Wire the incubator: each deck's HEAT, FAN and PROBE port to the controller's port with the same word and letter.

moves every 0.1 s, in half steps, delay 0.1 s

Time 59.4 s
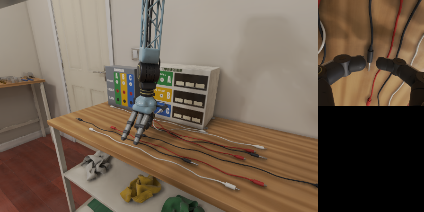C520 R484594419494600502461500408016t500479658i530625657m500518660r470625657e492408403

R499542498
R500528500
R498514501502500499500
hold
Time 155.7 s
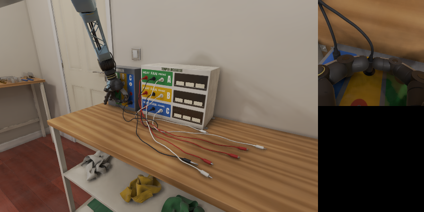C520 R436588507526595515412517543004t500484658i530626656m500512659r470627654e419435420

hold
R503496508504498499500
R503496510506494498500
R504496512506494498500r500501499
R505494514506496498500
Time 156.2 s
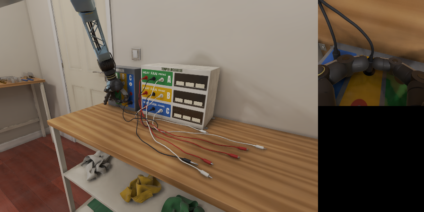C520 R436588507527595517411517541004t500484658i530626656m500512659r470627654e418434420

R506494518504496499500r500501499
R508492521r500501499
R510492523500496500500
R512492526
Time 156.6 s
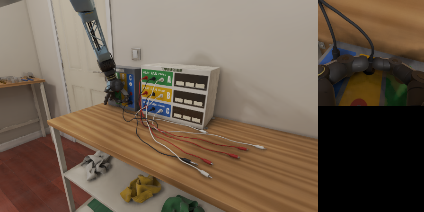C520 R436588508527595519410517540004t500484658i530626656m500512659r470626656e417434420

R512492526
hold
R506492518
R502494513
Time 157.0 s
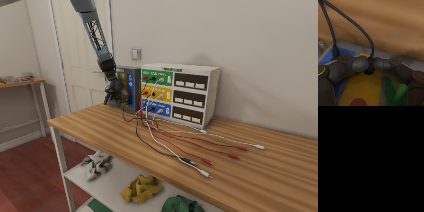C520 R436588508526595519410517540004t500484658i530626656m500512659r470626656e418435420

R503494510
hold
hold
R503496508t500516490m500476484
R501498504t500506497m500491496r500501500
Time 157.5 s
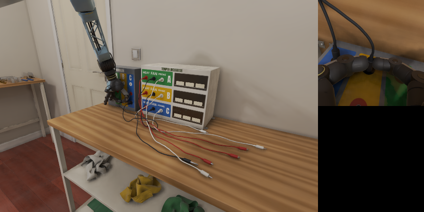C520 R436588508527595519410517540004t500484658i530626656m500512659r470626656e417434420

R500498503t500499500m500499500
R498494501m500501500
R492476489r500501499
R480458470t500499499m500501499
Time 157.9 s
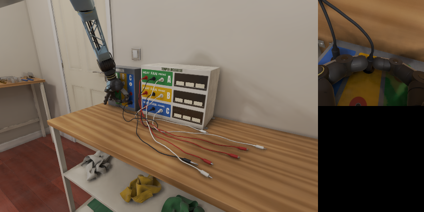C520 R436587508526594520410517539007t500482659i530626656m500513660r470624658e417433420

R467446442500502500500t500497500m500503500
R464446419500506500500t500496500i500499501m500505501
R479444398498516501500t500497500m500505501r500501499
R501440384498526504500
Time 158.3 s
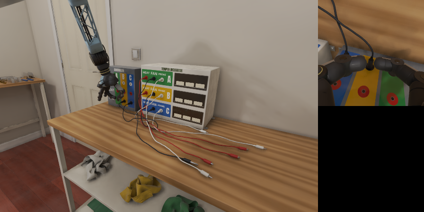C520 R430577495526594520411516542013t500480658i530626656m500516660r470624658e409418417

R518436377496534505500
R526434375495538506500r500502498
R528434377495540506500
R530434377496542505500
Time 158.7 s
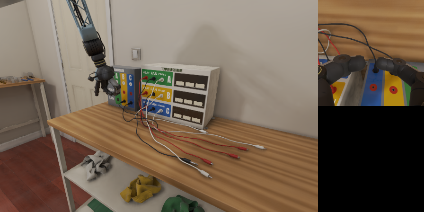C520 R433563470526596512422513562016t500479658i530625656m500518660r470623659e403397410

R532436376498544507500
R533438378496546508500
R551446382496548508500
R572458389499548508500
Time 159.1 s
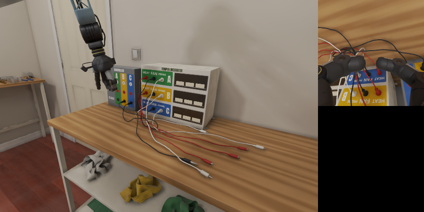C520 R440550444524597504444510582016t500479658i530625656m500518660r470623659e406378402

R596474401499548508500
R612488413499548508500
R616498428500546507500e612484499
R611500434502544506500e609490496
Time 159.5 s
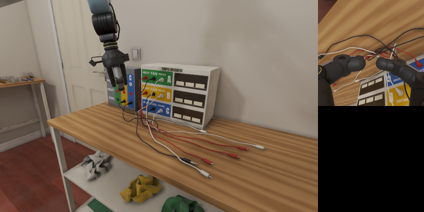C520 R460545425518598498475507597016t500479658i530625656m500518660r470623659e424367398

R606502438502540506500e614492492
R603506437502538506500e620496487
R602516439504536505500
R594530439504536505500
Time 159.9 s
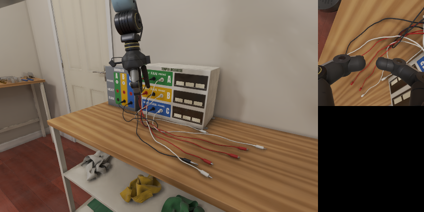C520 R482546412513599496503504600016t500479658i530625656m500518660r470623659e447366397

R588544437504534505500
R584558439505534504500
R585570436504532502500
R584580435504532502500
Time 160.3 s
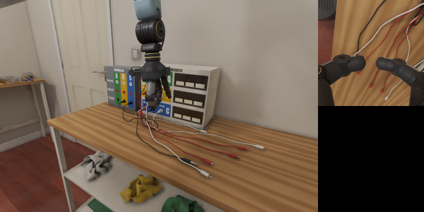C520 R500557399509599496528502596016t500479658i530625656m500518660r470623659e473372394

R585584434504530502500
R582582436504520502500
R576578438
R561568444
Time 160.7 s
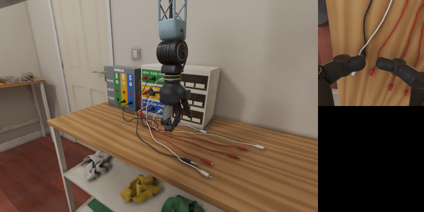C520 R518574386507600496544501590016t500479658i530625656m500518660r470623659e499387389

R548558454502500499500
R534546465
R525534474
R512520483
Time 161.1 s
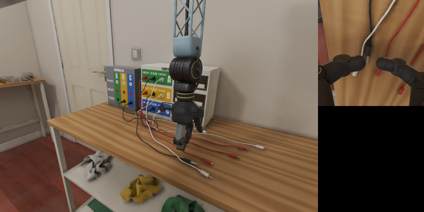C520 R527586377507600497544500590016t500479658i530625656m500518660r470623659e514400384

hold
hold
hold
hold
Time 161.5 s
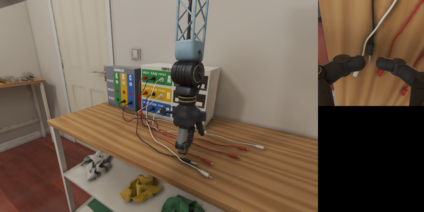C520 R528587375507600497544500590016t500479658i530625656m500518660r470623659e517403382

R500522503
R498542504501500502500
R495552504
R497546502
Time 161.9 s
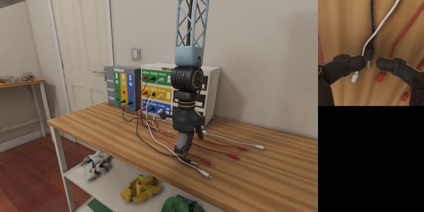C520 R528593376506600497545500590016t500479658i530625656m500518660r470623659e518407383

R497536502500498500500
R500524503
R506514508
R508508511
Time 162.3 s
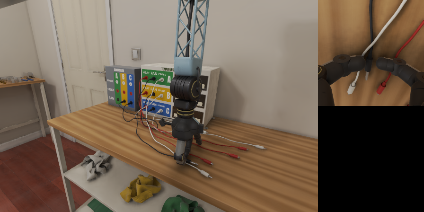C520 R527600377506600497544500590016t500479658i530625656m500518660r470623659e519415385

R504504509
R500504503
R499508498t500501500
R500510497
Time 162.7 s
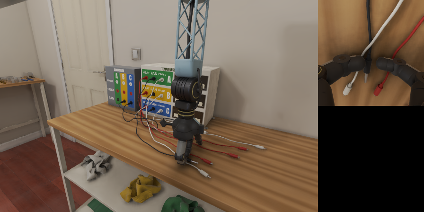C520 R528601378506600497544500590016t500479658i530625656m500518660r470623659e519416385

R500510500
R500508500i500498502
Rt500499502
Rt500499503
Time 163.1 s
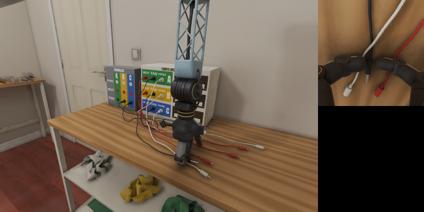C520 R528601377506600497544500590015t500480656i530626655m500518660r470623659e519417385

Ri500497503
R500504500
R499502498t500498504i500496503
R498500497
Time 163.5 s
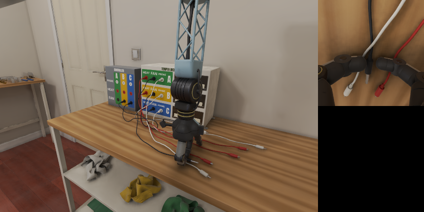C520 R528601377506600497544500590015t500481657i530626656m500518660r470623659e519417385

R496502498
Rt500497503i500498502
R497508500t500496503
R497510500
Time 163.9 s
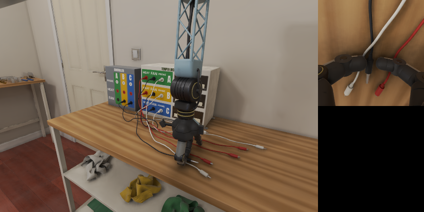C520 R528601377506600497544500590014t500481658i530624658m500518660r470623659e519416385

R497510500i500499501
Rt500495503
hold
Rt500494504
Rt500500502i500501500m500497500r500502498
Rt500503501m500495500
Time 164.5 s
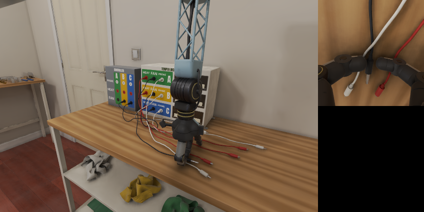C520 R528601377507600498544499590014t500481657i530624658m500518660r470623659e519416384

R497510500m500495500
Rt500498501m500495500
Rt500500501m500495497r500502498
Rt500509496i500496504m500482489r500499501
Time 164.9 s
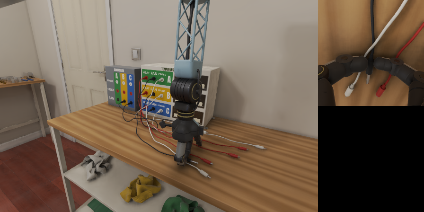C520 R528601377506600497544499590008t500483656i530626656m500514660r470622659e519417385

Rt500517491i500493506m500472480r500496503
Ri500490508m500474482r500493506
Rt500517491i500491508m500474482r500492507
Rt500518490i500493506m500473481r500492506
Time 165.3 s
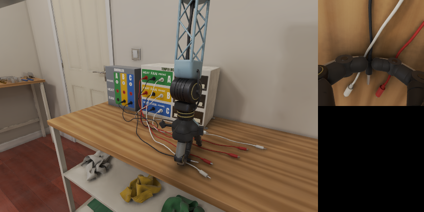C520 R528601377507600498544499590005t500483656i530624657m500511658r470620661e520417384

R497510500t500519490i500493506r500492506
R497512500i500492507m500472479r500492506
R497508500t500520489m500471479
R499500498t500520488i500491507m500470477r500493505
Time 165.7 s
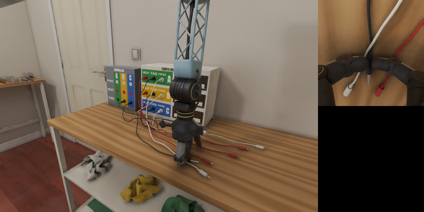C520 R528601378508600499544497590004t500483656i530622659m500511659r470617664e520417384

R499486498t500521488i500489508m500469477r500493505
R496470498t500521486i500490508m500468475
R497462500
R497462502
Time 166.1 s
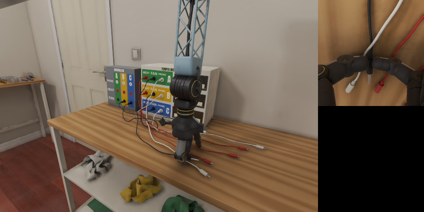C520 R527598377507600498544498590004t500485657i530608670m500512660r470607671e519413384

R496474501497502502500
R498486501t500521486i500499500m500466474r500502498
hold
Ri500497501
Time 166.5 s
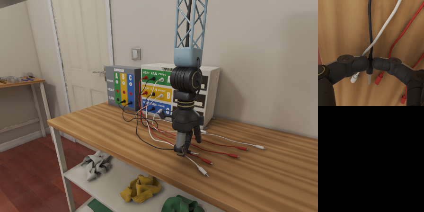C520 R527592378506600497544500590004t500485657i530608670m500512660r470605672e517408384

Rt500522486i500495503
Rt500522485i500493504
Ri500507495r500508495
Ri500519487
